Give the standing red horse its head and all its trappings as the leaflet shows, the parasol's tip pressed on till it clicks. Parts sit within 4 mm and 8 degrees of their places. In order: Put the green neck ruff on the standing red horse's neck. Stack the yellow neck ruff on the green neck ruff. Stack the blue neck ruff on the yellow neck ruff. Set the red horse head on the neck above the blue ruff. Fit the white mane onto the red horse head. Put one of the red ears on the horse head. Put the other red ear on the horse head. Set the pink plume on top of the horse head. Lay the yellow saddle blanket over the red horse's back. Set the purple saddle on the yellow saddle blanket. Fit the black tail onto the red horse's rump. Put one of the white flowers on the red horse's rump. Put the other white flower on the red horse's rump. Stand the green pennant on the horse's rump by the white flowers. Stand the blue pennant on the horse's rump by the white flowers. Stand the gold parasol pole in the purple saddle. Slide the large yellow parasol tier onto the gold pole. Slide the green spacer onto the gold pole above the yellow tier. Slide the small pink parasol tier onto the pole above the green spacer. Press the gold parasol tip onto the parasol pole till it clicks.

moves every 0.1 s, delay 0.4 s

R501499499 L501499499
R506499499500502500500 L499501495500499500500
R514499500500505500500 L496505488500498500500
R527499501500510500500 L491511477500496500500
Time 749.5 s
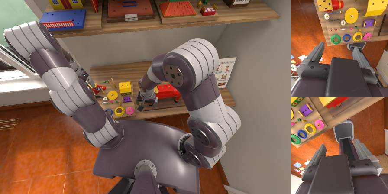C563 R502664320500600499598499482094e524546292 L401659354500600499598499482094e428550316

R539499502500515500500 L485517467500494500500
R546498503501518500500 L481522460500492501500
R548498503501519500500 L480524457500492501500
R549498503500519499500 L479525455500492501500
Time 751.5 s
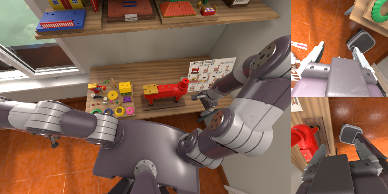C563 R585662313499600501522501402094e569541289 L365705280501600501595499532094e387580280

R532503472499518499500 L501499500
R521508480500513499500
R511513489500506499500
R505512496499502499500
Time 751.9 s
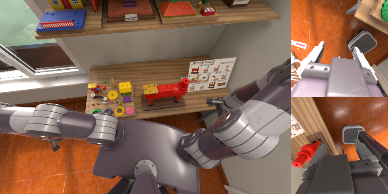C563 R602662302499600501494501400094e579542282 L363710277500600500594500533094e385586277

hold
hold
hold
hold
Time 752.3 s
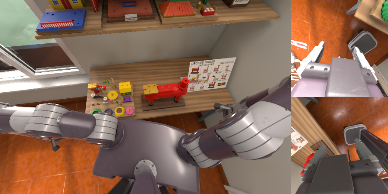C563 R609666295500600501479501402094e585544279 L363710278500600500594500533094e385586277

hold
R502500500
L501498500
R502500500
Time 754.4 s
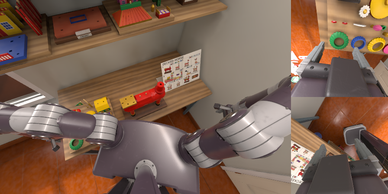C563 R609667294500600500479500402094e586545278 L363710277500600499594500533094e385586276

hold
hold
hold
hold
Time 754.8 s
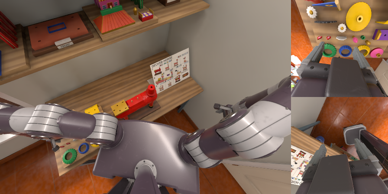C563 R609667294500600500479500402094e586545277 L363710276500600499594501533094e384586275

hold
hold
hold
L498504493500498500500
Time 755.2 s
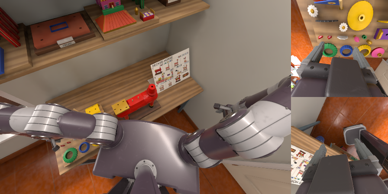C563 R609666295500600500479500402094e587545280 L363710278500600500594500533094e385586277

L494509486500496500500
L489516475500493500500
L485522466500491500500
L485528463500490500500
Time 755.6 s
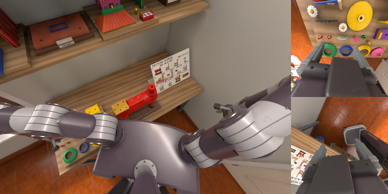C563 R609666295500600500479500402094e587545279 L363710277500600500594500533094e385586277

L486529465500490501500
L491525477499493501500
L497519490
L499510497
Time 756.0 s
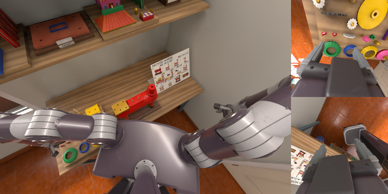C563 R609666294500600500479500402094e586545279 L359716268501600500591499542094e382594269

hold
hold
hold
L501499500
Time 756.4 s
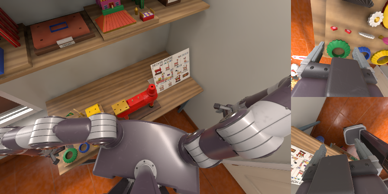C563 R609666295500600500479500402094e587545280 L355728258501600500586500551094e382606263

hold
hold
L502505504
L503512506501501500500
L502517505
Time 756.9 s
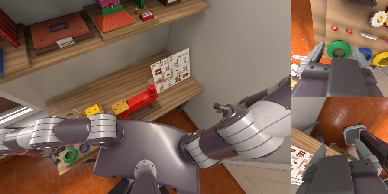C563 R609666295500600500479500402094e587545279 L354728258500600499586500551094e381607262

L501517502
L502512499
L503506497
L503501497
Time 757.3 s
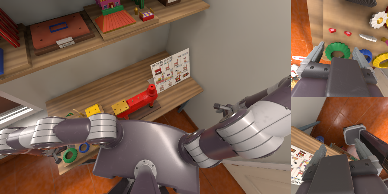C563 R609666295500600500479500402094e587545279 L355732259500600500587500550094e381609263

L503499497
L503499496
L502499497
L501499498
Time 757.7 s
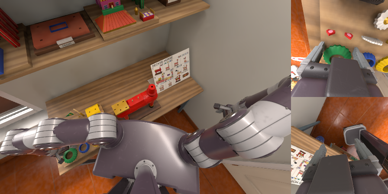C563 R609666295500600500479500402094e587545279 L356737259500600500587500550094e382615262

hold
L501499500499500500490
hold
hold
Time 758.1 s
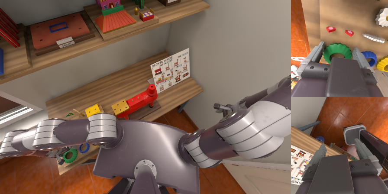C563 R609666295500600500479500402094e587545279 L356737257500600500587500550094e382614261

hold
L501498500
L501495500500500500494
L500493500
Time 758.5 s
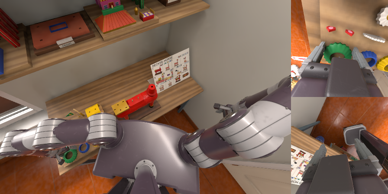C563 R609666295500600500479500402094e587545279 L356737257500600500587500550090e382614261

L500492501
L501494501
L501496500
hold
hold
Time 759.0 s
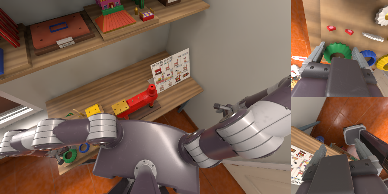C563 R609666295500600500479500402094e587545279 L356736257500600500587500550089e382613261

hold
L501491502
L503482505
L507473515
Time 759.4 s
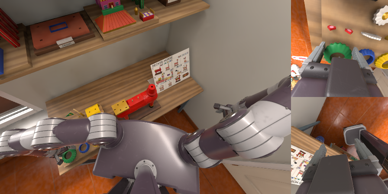C563 R609666295500600500479500402094e587545279 L356734257500600500587500550089e382611261

L513467526
L517465535501500500500
L521468540
L523471542
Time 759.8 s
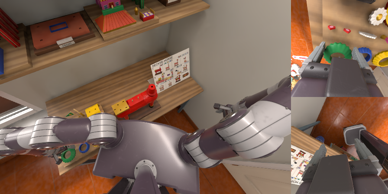C563 R609666295500600500479500402094e587545280 L357729259500600499587500550089e382607262

L525473543
L527475543
L528475543
L530475542
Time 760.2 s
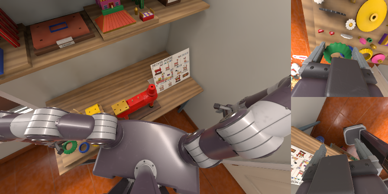C563 R609666294500600500479500402094e587545279 L364715273499600500586501550089e384592272

L531475541
L533476540
L535476538
L536476537
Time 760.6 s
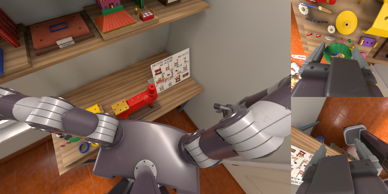C563 R609666294501600500479500402094e587545279 L375704291499600500587501550089e390580286

L537476536
L538476534
L539476533
L541476532
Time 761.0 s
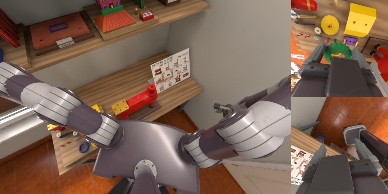C563 R609666294500600500479500402094e586545279 L389694307499600500587501550089e400569300

L542477530
L544478529
L546480528501500498500
L548483527
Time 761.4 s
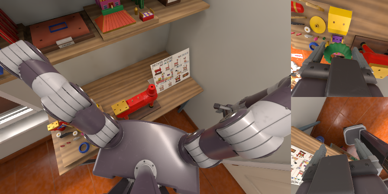C563 R609666294500600500479500402094e586545279 L405683321499600499587501550089e415559310

L548486526
L550488525
L550488524
L551488523
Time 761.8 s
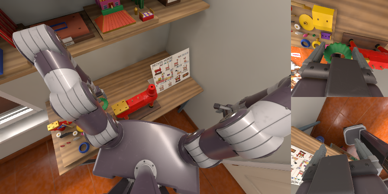C563 R609666294500600500479500402094e586545279 L423675333499600500586501550089e432551315

L551489520
L553489518
L553489517
L553489516
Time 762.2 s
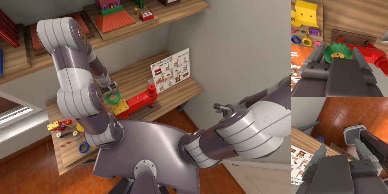C563 R609666294500600500479500402094e586545279 L443670344499600500586501550089e448548317

L553489516
L553489516500500498500
L553491515
L554493514
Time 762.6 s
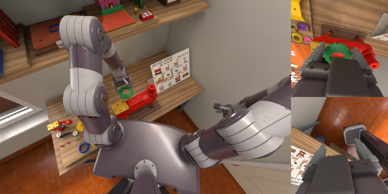C563 R609666294500600500479500402094e586545279 L463666351498600500586501550089e461547318

L554495512
L549500510
L541505508
L527511506
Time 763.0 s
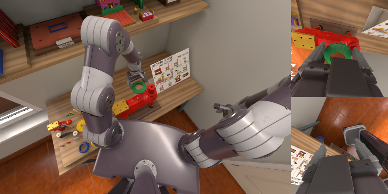C563 R609667294500600500479500402094e586545279 L488661358499600500586501550089e473548318

L512513503
L503509501
hold
hold
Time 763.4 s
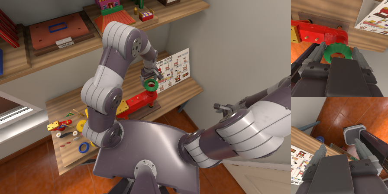C563 R609667294500600500479500402094e586545279 L507662362499600500586501550089e483553320

hold
hold
hold
L498500499
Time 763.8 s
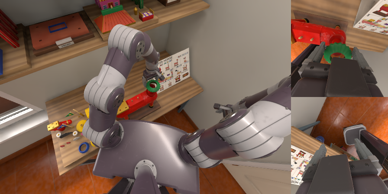C563 R609666294500600500479500402094e586545279 L509666363500600500586500550089e486556322

L497500499
hold
hold
hold
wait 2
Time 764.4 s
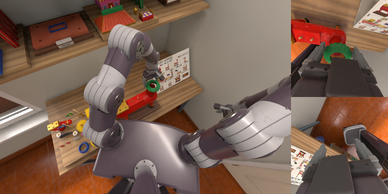C563 R609667294500600500479500402094e586545279 L508666363500600500586500550089e486556322

hold
L497500500
L495502501
L494503501500501500500
L494503501
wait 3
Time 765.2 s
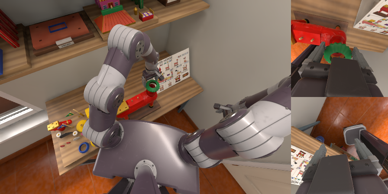C563 R609667294500600500479500402094e586545279 L508666363500600500587500550089e486556323

hold
hold
hold
hold
hold
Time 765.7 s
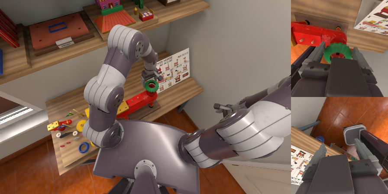C563 R609667294500600500479500402094e586545279 L506667364500600500587500549089e485557324

L499500499
L499502499
L499504498
L498505498
L498505499
L499504500
L499504499
L499504499
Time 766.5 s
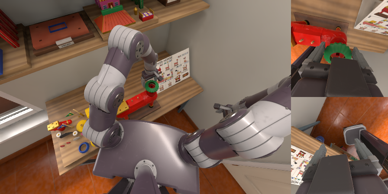C563 R609667294500600500479500402094e586545279 L506668364500600500587501549089e486558324

L499505499
L499505499
L499504499
L499504499500500500504
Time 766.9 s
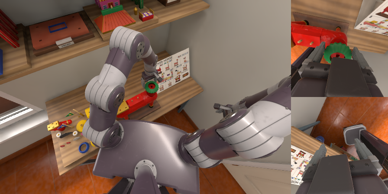C563 R609667294500600500479500402094e586545279 L506671363500600500587501549089e486559325

L499505499
L499505499
L498504499
L498504499
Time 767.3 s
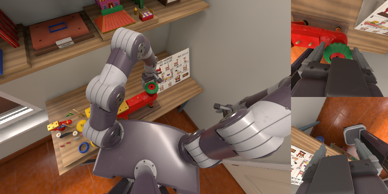C563 R609667294500600500479500402094e586545279 L506673363500600500587501549090e487560326

L499505499
L499505499
L499505499
L499504499
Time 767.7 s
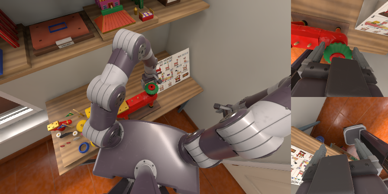C563 R609667294500600500479500402094e586545279 L506675363499600500587501549091e487562327

L499504499
L499505499
L499505499
L499504499
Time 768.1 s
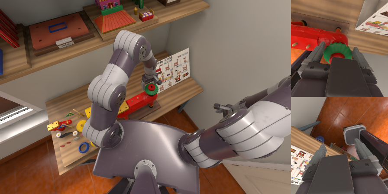C563 R609667294500600500479500402094e586545279 L506678363499600500587501549091e488564328

L499504499
L499505499
L499505499
L499504499
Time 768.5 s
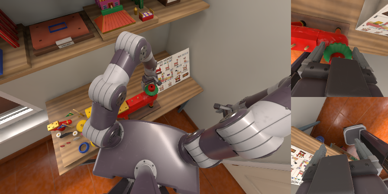C563 R609667294500600500479500402094e586545279 L506680363499600500587501549091e488565328

L499504499
L499504499
L498503499
hold
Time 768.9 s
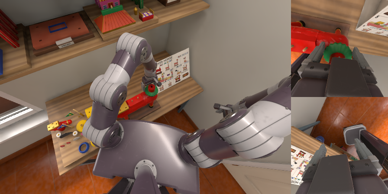C563 R609667294500600500479500402094e586545279 L506682363499600500587501549091e489567329

L499500499
hold
hold
L499500499500500500510
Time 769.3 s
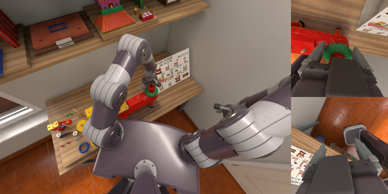C563 R609667294500600500479500402094e586545279 L506684363499600500587501549091e489568330

hold
L498499501
L496499504
L496499504
L497499502
